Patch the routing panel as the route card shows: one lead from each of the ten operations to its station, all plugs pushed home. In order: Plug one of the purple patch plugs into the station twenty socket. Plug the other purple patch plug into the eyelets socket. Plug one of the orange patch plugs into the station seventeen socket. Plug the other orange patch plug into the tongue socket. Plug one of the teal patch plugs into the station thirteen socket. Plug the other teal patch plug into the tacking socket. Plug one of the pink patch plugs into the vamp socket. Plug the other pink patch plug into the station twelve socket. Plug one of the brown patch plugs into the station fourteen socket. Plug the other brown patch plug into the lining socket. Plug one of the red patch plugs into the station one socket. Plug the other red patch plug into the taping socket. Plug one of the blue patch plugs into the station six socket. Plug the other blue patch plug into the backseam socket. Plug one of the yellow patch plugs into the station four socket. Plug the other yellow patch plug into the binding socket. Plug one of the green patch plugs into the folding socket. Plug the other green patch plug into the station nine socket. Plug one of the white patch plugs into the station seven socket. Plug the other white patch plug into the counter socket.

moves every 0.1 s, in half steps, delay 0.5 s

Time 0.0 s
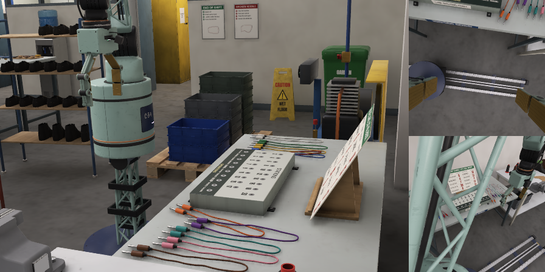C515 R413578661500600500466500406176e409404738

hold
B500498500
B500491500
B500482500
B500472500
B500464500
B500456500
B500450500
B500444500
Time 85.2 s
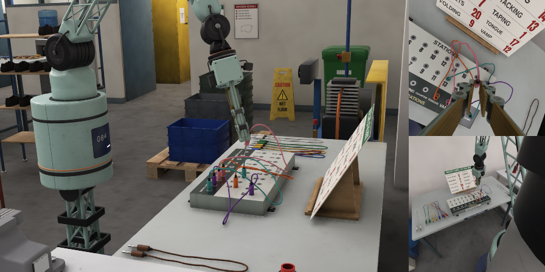C515 R530603633527594480504478402014e460418677

R531580546518514481500
R514582520515514484500
R500568504512512490500
R498554499508508495500
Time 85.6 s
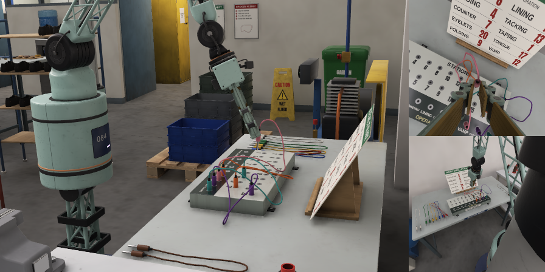C515 R539605648541590485493487401014e465420681

R498534499
R500514500
hold
hold
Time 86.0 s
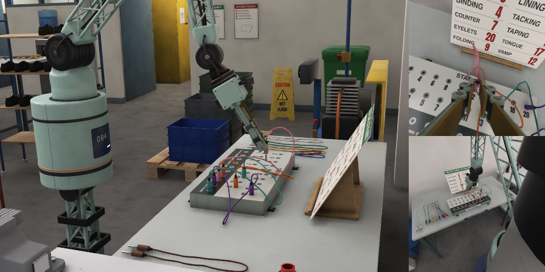C515 R544620654549586488482497402014e476431678

hold
hold
R500470500
R500438500
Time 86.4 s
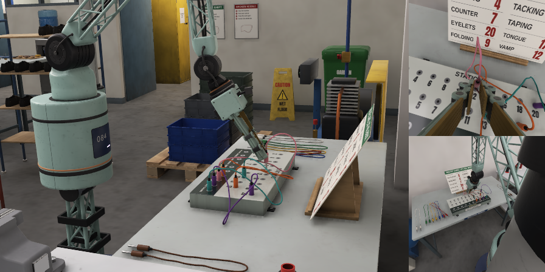C515 R544626654550586489480500402014e480437674

R497410501
R500408500
R500424500
R500446500
R503474499
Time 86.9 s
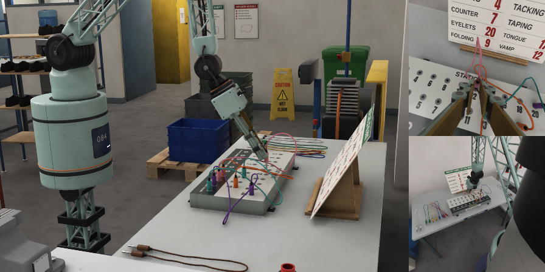C515 R544621654550586489479500402014e476432676

hold
hold
hold
hold
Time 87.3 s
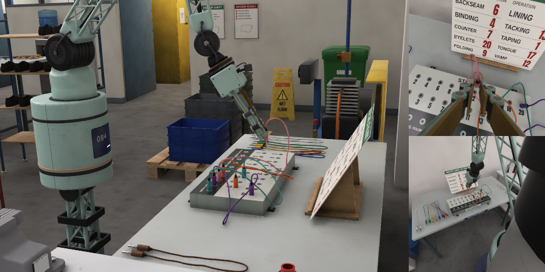C515 R543605654550586489479499402014e466421681

hold
R501500503
hold
hold
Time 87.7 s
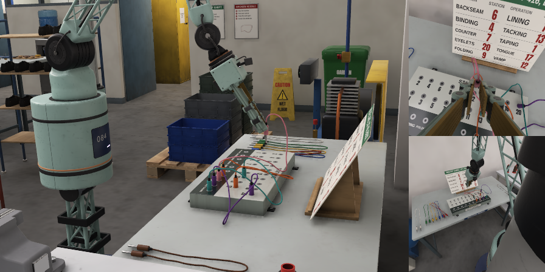C515 R544602654550586489480500402014e464419682

hold
R497508507500492500500
R494516515498482499500
R493526519498474499500
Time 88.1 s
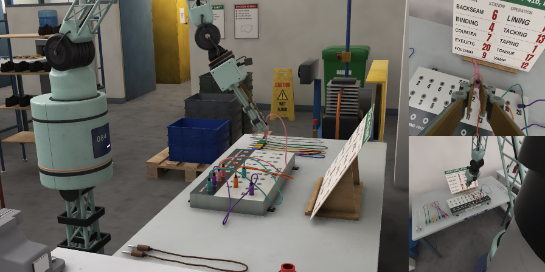C515 R544601654550586489480500402014e464419682

R491530522498470499500
R491536522500468500500
R493540519501466498500
R494544510503466499500
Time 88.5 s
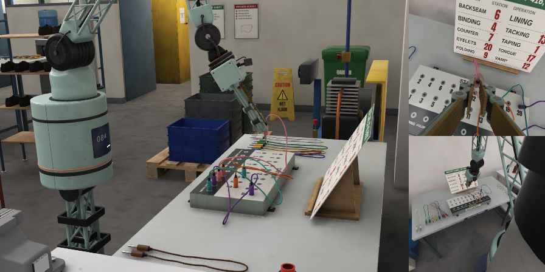C515 R543603655550586491484499401014e464419682

R496546505505468498500
R497550501504476500500
R499552497504486501500
R501544498504494501500
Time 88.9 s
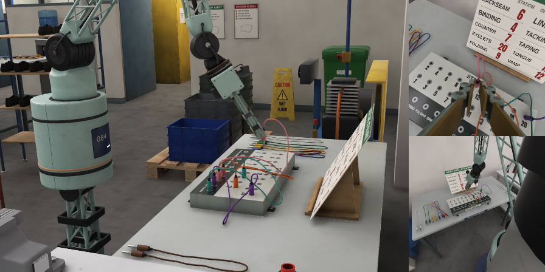C515 R542609660551586500506497400014e467423678

R501530498
R501514498
R500506500499500502500
R500500500
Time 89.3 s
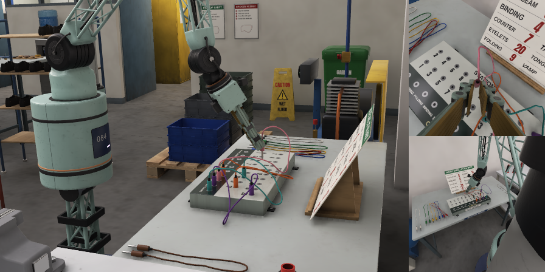C515 R541621661550586513527499404014e473435666

hold
hold
R499508497
R500516494
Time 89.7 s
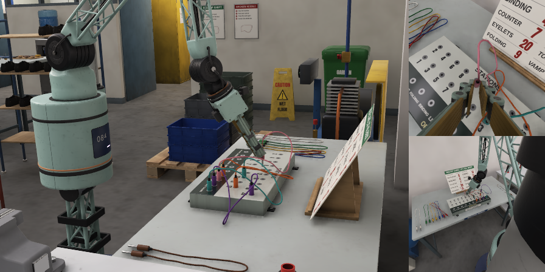C515 R541626661549586514528500404014e476439663

R506516485
R506508479
R507504471
R511502466
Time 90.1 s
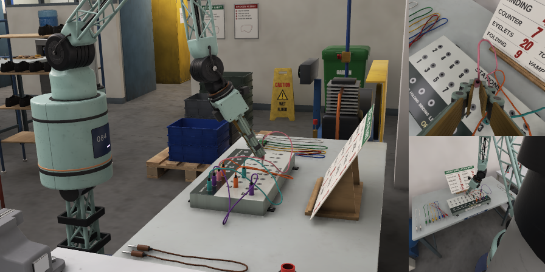C515 R541626661549586514528500404014e476438664

R509500471
R505500481498502499500
R504500491
R501504498
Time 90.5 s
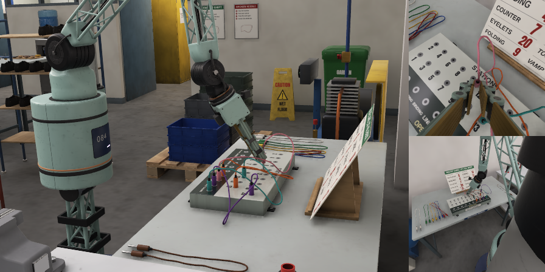C515 R542628657549586515528500404014e477441661

R500510500
R500516500
R502514501
hold
